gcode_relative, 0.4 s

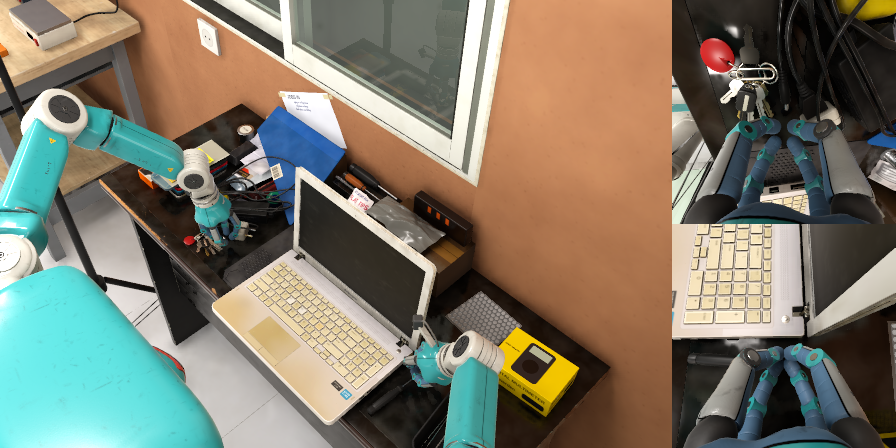R 560 -155 38, 0 58 -81, 70 -58 -42, 4, tips 0 -9 123, 9 0 124, 0 9 123, -9 0 124. L 496 383 35, 14 -10 -98, 70 72 3, 14, tips 0 14 123, 14 0 123, 0 -13 123, -14 0 123. Camera -27 -597 1213, 45 51 -73, 73 -68 -2

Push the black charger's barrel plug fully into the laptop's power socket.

T1 G91 G1 X0.0 Y0.0 Z0.0 A0.0 B0.0 C0.0 S2.7
T2 G91 G1 X-0.3 Y19.6 Z-2.8 A-0.9 B1.2 C-1.3 S17.8
